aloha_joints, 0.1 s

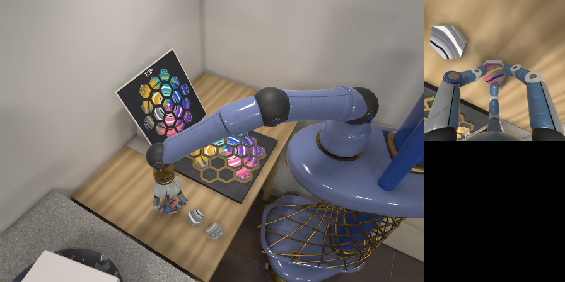R joints -35 66 -21 60 23 58 24, 606 259 29, -1 1 -100, 98 -18 -1, 34, tips 0 -24 147, 22 12 147, -23 12 147. Torso joints 579. Base. Camera 374 728 892, 12 -66 -74, -99 -17 -1
[-0.613, 1.147, -0.359, 1.055, 0.401, 1.008, 0.414, 0.24, 0.000, -0.024, 0.147, 0.022, 0.012, 0.147, -0.023, 0.012, 0.147, 0.579, 0.000, 0.000, 0.000]

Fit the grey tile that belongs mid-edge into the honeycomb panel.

[-0.617, 1.117, -0.364, 1.074, 0.396, 1.021, 0.418, 0.13, 0.000, -0.014, 0.142, 0.007, 0.004, 0.140, -0.008, 0.005, 0.140, 0.580, 0.000, 0.000, 0.000]
